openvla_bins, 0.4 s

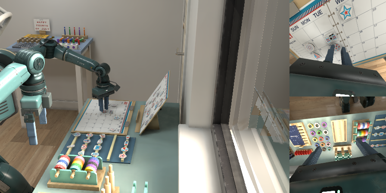R -311 97 996, -2 91 41, -5 -41 91, 110. L -212 60 1767, -2 91 41, -68 29 -67, 22. Base. Camera 795, 2 -91 -41

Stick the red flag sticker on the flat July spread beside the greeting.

128 128 128 128 128 128 255 133 141 68 128 148 137 83 128 128 128
